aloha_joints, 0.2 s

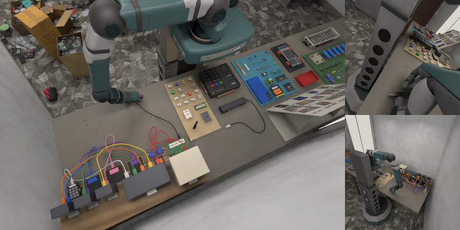R joints 90 76 89 54 -166, 37 -352 798, -14 3 -99, 19 98 0, 11, tips 17 28 106, 18 64 107, 6 43 74. Torso joints 800. Base. Camera 520 -355 1690, -33 18 -93, 40 92 3
[1.571, 1.319, 1.545, 0.937, -2.902, 0.11, 0.017, 0.028, 0.106, 0.018, 0.064, 0.107, 0.006, 0.043, 0.074, 0.800, 0.000, 0.000, 0.000]

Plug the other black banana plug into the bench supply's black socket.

[1.602, 1.300, 1.613, 0.892, -2.899, 0.07, 0.018, 0.030, 0.106, 0.018, 0.064, 0.107, 0.006, 0.043, 0.073, 0.800, 0.000, 0.000, 0.000]
